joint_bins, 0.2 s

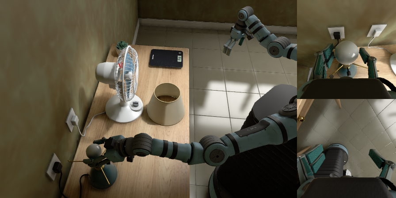R joints 69 0 46 0 -115 0, 552 -212 159, 0 0 -100, 0 -100 0, 120. L joints 47 63 39 45 -46 -8, 456 781 225, 64 54 -55, 65 -76 0, 74. Torso joints 281. Camera 0 880 1047, 50 -40 -77, -63 -78 0

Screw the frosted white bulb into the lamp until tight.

128 128 129 128 127 128 255 145 108 134 39 106 208 158 128
